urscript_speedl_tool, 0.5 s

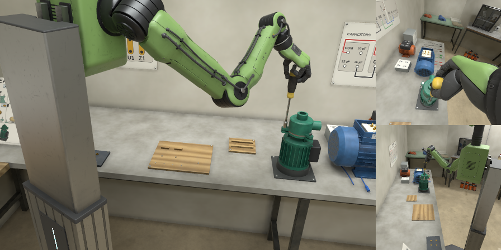R 386 381 1127, 5 94 35, 91 10 -40, 24, tips 13 27 124, 23 64 125, 6 67 125, -10 43 56. Base. Camera 767, 1 46 89, 100 -2 0

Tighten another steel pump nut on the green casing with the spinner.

speedl(in_tool([-0.004, -0.002, 0.000, -0.10, 0.56, 0.13]), a=5)
rq_move(231)
set_thumb([0.003, -0.001, 0.000])
set_index([0.000, 0.000, 0.000])
set_middle([0.000, 0.000, 0.000])
set_ring([0.000, 0.000, 0.000])
set_base([0.000, 0.000, 0.000])
